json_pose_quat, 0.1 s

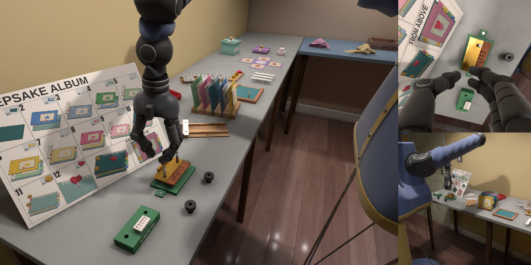R 624 118 110, 3 5 -100, -97 -22 -4, 15, tips 0 -19 177, 15 18 178, -15 18 178. Base. Camera 303 552 509, 36 -77 -54, -90 -43 1
{"arm": {"position": [0.624, 0.118, 0.110], "rotation": [0.028, -0.782, 0.623, 0.002], "gripper": 0.015, "thumb": [0.000, -0.019, 0.177], "index": [0.015, 0.018, 0.178], "middle": [-0.015, 0.018, 0.178]}, "base": [0.000, 0.000, 0.000]}

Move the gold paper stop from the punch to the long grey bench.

{"arm": {"position": [0.630, 0.097, 0.109], "rotation": [-0.001, -0.740, 0.673, 0.013]}}
